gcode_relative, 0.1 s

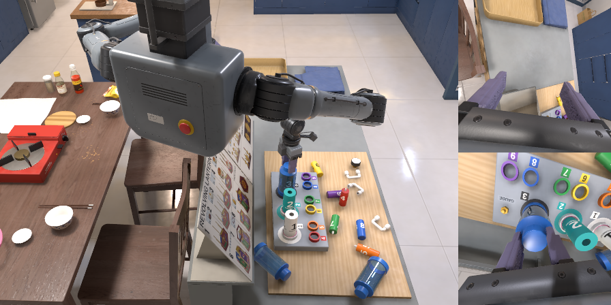R 361 -211 190, 0 0 -100, -66 -75 0, 40. L 614 247 458, 55 -33 -76, 5 -90 43, 94. Base. Camera -820 -551 1304, 68 34 -65, 43 -90 -2

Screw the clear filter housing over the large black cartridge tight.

T1 G91 G1 X0.0 Y0.0 Z0.0 A0.0 B0.0 C-11.7 S34.5
